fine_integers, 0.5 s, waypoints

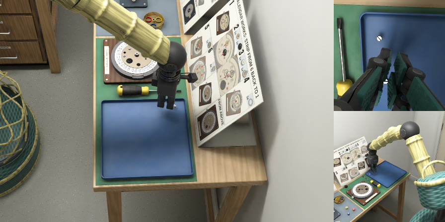R 760 -483 68, 0 0 -100, -41 -91 0, 8. Camera 477 -1299 1396, 18 50 -85, 97 -23 7
75966,-48301,6788,30710,-6514,54,782

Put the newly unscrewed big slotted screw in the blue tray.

76022,-48928,5588,29221,-11405,123,0
